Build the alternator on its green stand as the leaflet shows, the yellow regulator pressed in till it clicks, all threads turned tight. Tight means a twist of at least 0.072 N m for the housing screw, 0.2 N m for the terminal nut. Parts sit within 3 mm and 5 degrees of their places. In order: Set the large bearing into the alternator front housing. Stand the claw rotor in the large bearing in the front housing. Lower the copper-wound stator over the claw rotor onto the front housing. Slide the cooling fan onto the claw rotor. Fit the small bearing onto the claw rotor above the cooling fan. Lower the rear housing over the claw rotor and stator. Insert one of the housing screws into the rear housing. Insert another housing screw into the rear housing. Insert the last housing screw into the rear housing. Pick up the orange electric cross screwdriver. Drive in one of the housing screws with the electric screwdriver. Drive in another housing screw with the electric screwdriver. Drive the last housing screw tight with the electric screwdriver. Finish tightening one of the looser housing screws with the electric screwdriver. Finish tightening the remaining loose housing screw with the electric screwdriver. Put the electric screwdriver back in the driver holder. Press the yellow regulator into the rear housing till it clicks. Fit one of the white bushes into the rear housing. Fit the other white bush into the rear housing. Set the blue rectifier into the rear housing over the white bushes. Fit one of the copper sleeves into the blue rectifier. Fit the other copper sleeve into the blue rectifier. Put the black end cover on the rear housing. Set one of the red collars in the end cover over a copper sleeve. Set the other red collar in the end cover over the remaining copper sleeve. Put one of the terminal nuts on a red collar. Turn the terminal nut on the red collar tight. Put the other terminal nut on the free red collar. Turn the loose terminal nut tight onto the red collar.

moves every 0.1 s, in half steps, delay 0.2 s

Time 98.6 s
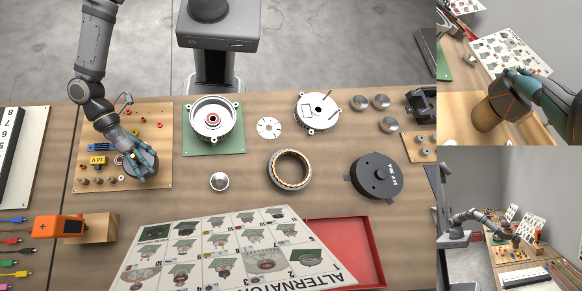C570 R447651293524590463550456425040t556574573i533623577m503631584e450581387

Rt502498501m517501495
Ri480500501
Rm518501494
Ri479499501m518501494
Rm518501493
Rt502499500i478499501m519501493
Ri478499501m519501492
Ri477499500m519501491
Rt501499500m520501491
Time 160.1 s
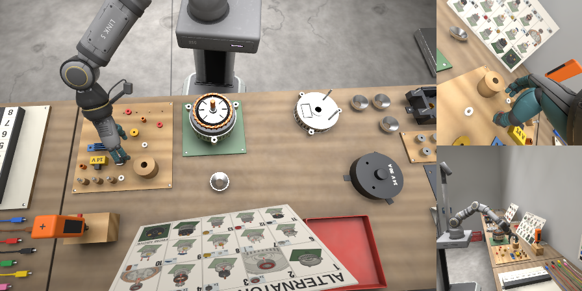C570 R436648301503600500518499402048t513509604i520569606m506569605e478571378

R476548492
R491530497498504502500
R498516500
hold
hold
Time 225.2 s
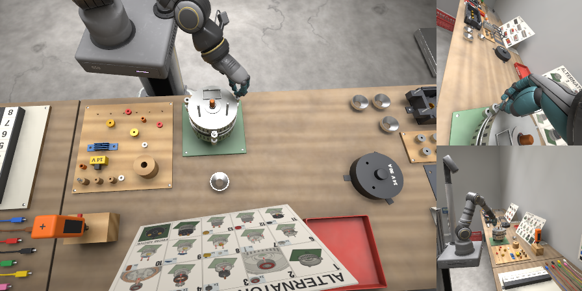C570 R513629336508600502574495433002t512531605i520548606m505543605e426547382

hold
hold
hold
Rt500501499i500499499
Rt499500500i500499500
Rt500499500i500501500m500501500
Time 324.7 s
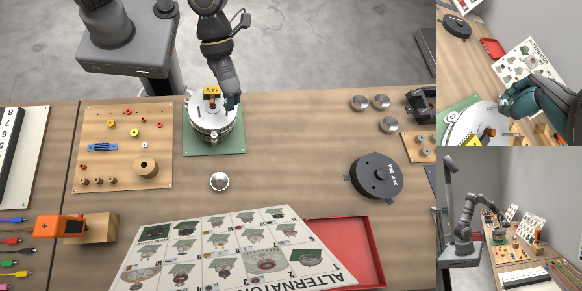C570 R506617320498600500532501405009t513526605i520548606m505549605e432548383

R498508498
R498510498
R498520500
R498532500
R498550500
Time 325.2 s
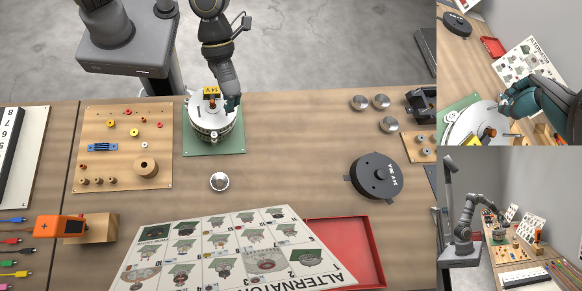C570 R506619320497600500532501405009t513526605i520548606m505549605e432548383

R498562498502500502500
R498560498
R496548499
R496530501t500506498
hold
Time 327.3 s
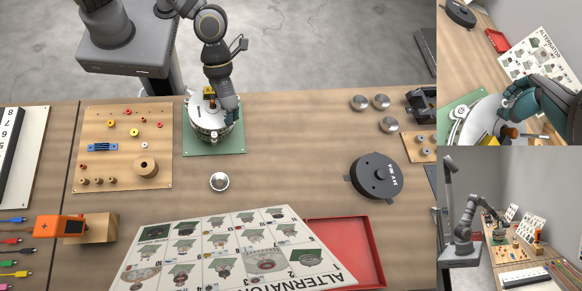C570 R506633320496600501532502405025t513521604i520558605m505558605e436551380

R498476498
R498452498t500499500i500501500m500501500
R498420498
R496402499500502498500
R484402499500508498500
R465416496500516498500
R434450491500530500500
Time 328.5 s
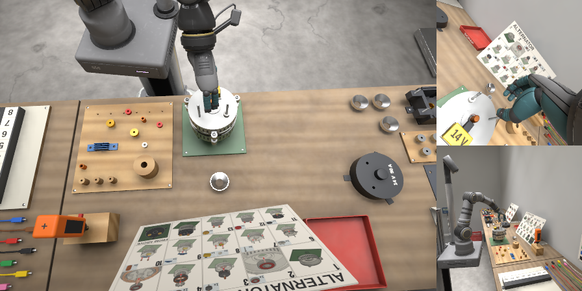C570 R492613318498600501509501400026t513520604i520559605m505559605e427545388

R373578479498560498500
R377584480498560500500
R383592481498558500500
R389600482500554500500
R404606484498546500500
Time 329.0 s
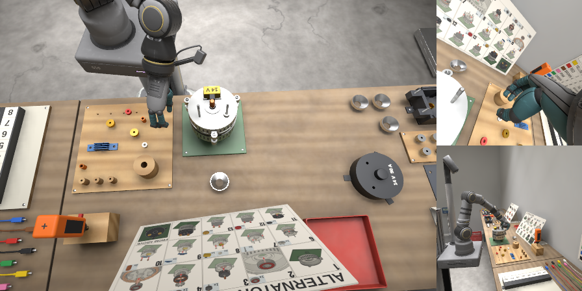C570 R466628314500600501465501406026t513520604i520559605m505559605e424544389

R418606485498538500500
R442600492498528500500
R461590495500518498500
R479574497500510498500
R489558498
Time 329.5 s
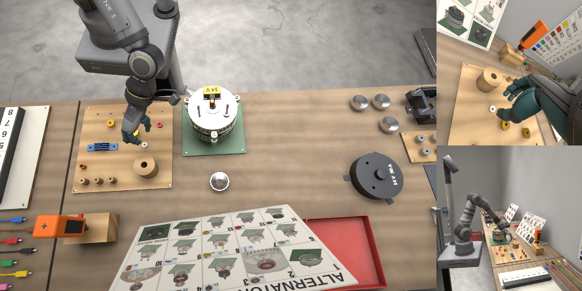C570 R446649310500600500437500423026t513520604i520559605m505559605e428548379

R496534499
R498516500
hold
hold
hold
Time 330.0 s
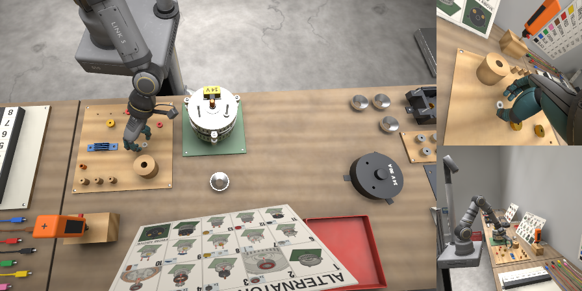C570 R444661310501600499433500426026t513520604i520559605m505559605e432553373

R498508498500500502500
R498518498
R500524498502500502500
R500522498
hold
hold
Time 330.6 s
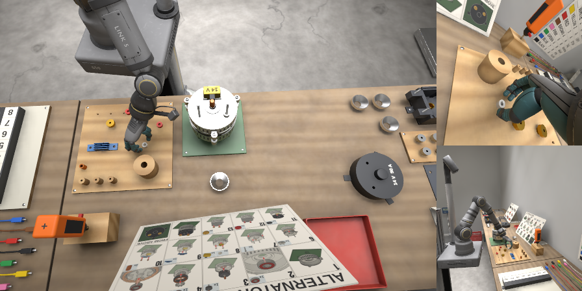C570 R444663310500600500433500426026t513520604i520559605m505559605e434554371

hold
Rt500502500i500497500m500497500
Rt500504500i500495500m500495500
hold
Rt500504500i500495500m500495500
Rt500503500i500495500m500495500
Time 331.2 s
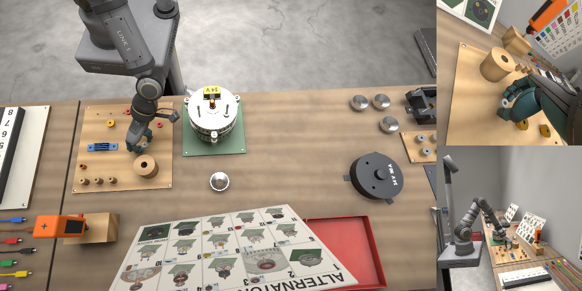C570 R444665310500600500433500426021t513522604i520556605m505556605e434555370

Rt500503500i500495500m500495500
Rt500503500i500495500m500495500
Rt500504500i500495500m500495500
Rt500499500i499494500m500499500
Rt500503499i499499499m500499499
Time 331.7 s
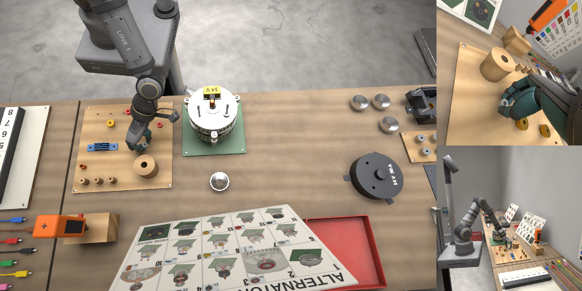C570 R444665310500600500433500426011t513525604i521549606m505549606e434555370

Rt500508498i499498499m500497498
Rt501508498i499500499m500498499
Rt501506499i500498499
Rm500497499
hold
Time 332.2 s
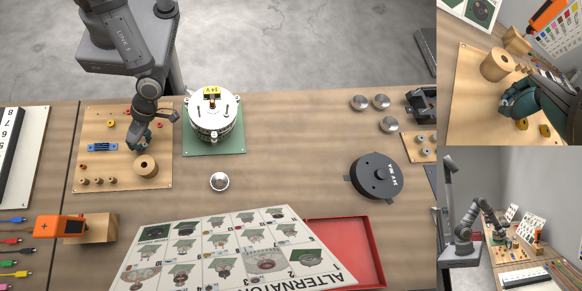C570 R444665310500600500433500426010t513526604i520549606m505549605e434555370

Ri499497499
hold
hold
R500484500t500506499
R502464500
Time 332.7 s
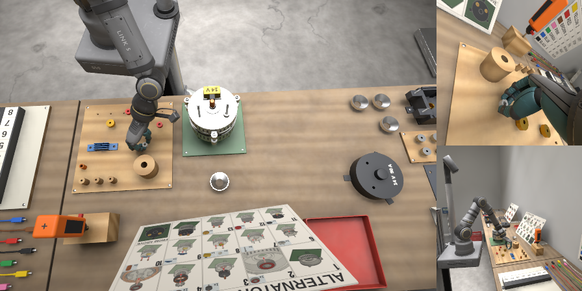C570 R444665310500600500433500426010t513526605i520548605m505548605e434555370

R511434502500498500500t500506498
R523412506500494500500
R546394510500490500500
R569386515500488500500t501506498
R588386517500486500500t501507498m500496498
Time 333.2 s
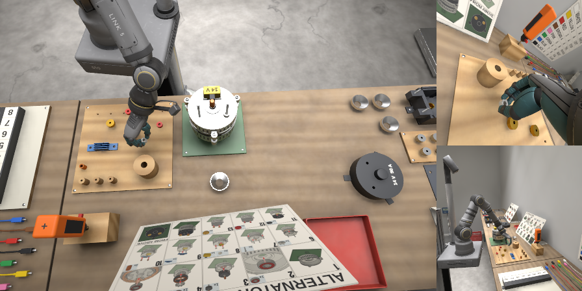C570 R446656310500600500434500425009t513526604i520548605m505548605e431551375

R599388522500484500500
R605392523500482500500
R607396522500480500500
R603404521500482500500
R597416520502482500500
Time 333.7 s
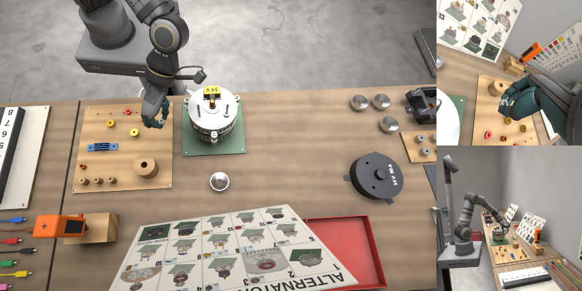C570 R466631315500600500443500418009t513526604i520548605m505548605e428546384

R586432518502486500500
R574452516502486500500
R553480511
R532504507500494500500
R513512502
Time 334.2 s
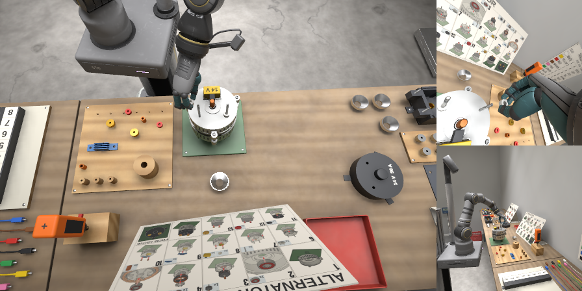C570 R484616318499600500452500412009t513526604i520548605m505548605e431547385

R504508499
hold
R498498498500500498500
hold
hold
R496502499
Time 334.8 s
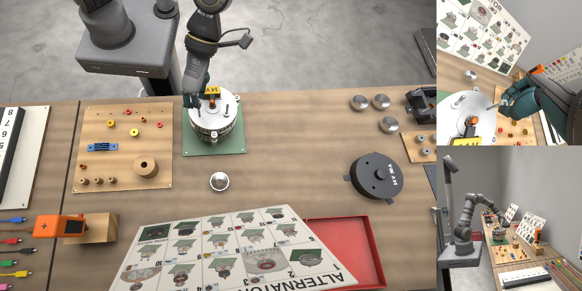C570 R488617319499600500455500411009t513526604i520548605m505548605e433548384

R495506497
R495510497
R497510496
R498510498
R498512498
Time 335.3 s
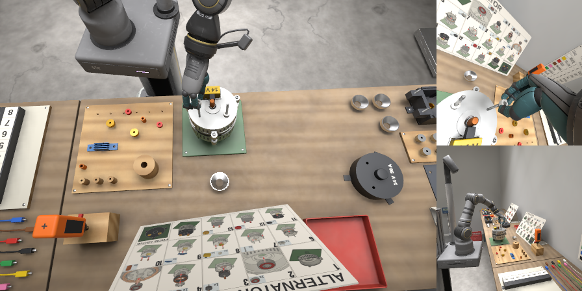C570 R488618319500600500455500411009t513526604i520548605m505548605e433548384

R498524498
R498538498
R498552498
R498560498
R498556500
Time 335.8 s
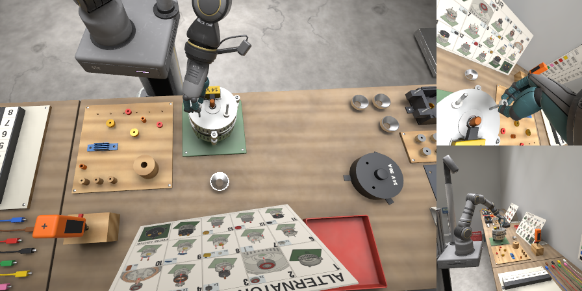C570 R488622319500600500455500411009t513526604i520548605m505548605e434549383

R498546500
R498526500
hold
hold
hold
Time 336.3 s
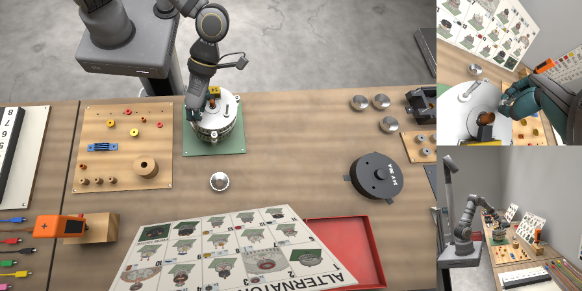C570 R488632319500600500455500411009t513526604i520548605m505548605e437551380

Rt500505499i500498499m500497499
Rt500502500i500499500m500499500
Rt500499500i500501500m500501500
Rt500499500m500501500
Rt500498500i500502500m500502500
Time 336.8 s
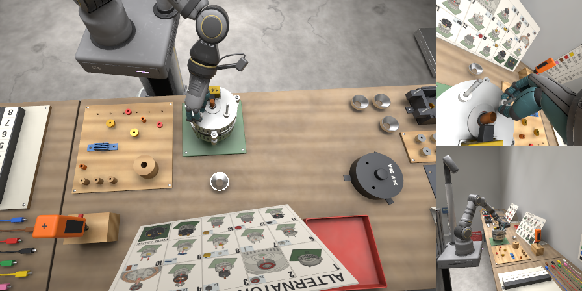C570 R488633319500600500455500411010t513526604i520549605m506548605e437551380

Rt500498500i500503500m500503500
Rt500494500i500508500m500508500
R496500499t500495500
Rt500498500
hold
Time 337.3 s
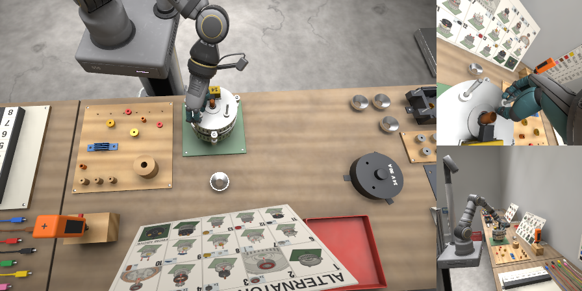C570 R488633319500600500455500411020t513522604i520554605m506554606e437551380

R498496500
R498482500
R498462500
R498434498
R498416498
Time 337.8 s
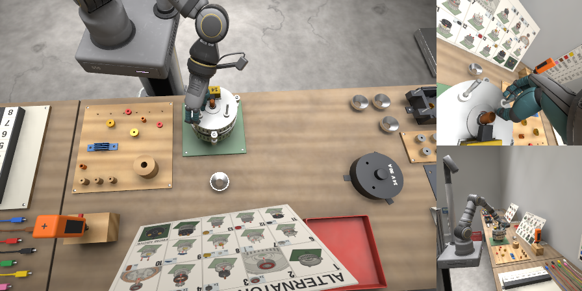C570 R488631319500600500455500411024t513521604i520558605m506558606e437551380

R498410498
R498418498
R498446500
R498472500
R498492500
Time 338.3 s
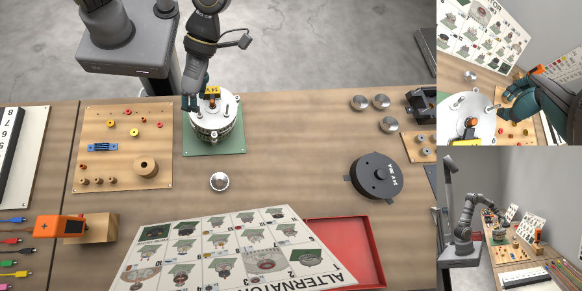C570 R488615319500600500455500411024t513521604i520558605m506558606e433548384

hold
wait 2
B494504500
B484512500
B471521500
B461529500
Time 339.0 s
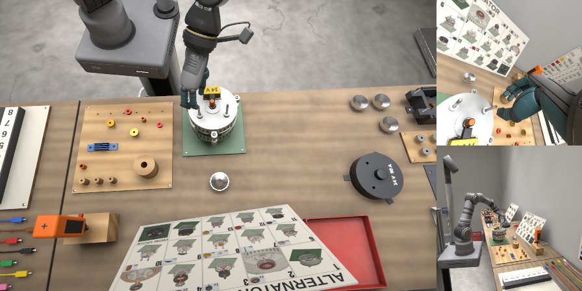C570 R488613319500600500455500411024t513521604i520558605m506558606e433548385

B453535500
B449539500
B447539501
B448538501
B452535501
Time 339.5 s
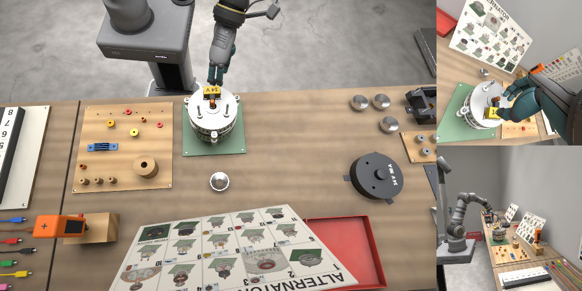C570 R504613337500600500455500411024t513521604i520558605m506558606e449548403

B460530500
B470522500
B482513500
hold
hold
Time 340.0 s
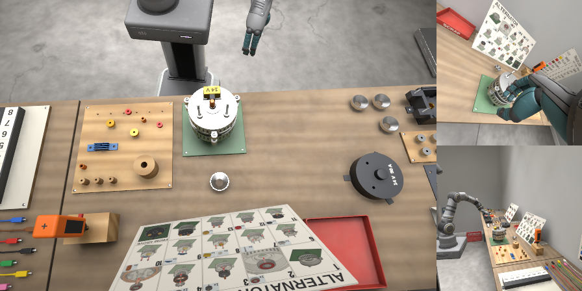C570 R523613358500600500455500411024t513521604i520558605m506558606e467548423

hold
hold
hold
hold
hold
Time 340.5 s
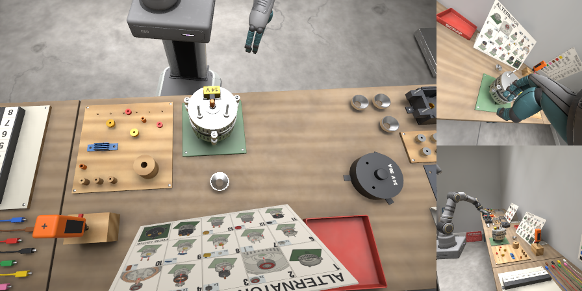C570 R524613359500600500455500411024t513521604i520558605m506558606e469548425

R476504490500498500500t500499500i500501500m500501500
R454510479500494500500t500496500i500504500m500504500
R421520465500490500500
R399524452500486500500
R379530446500484500500
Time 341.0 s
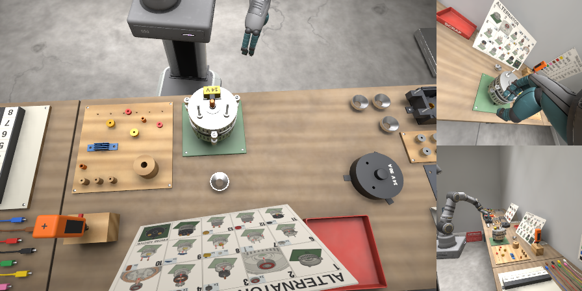C570 R520614357500600500457500410028t513519604i520560605m506560606e467547425

R368532439500482500500
R362536438500482498500
R359536437500482498500
R359538437500482500500
R359538437500482500500
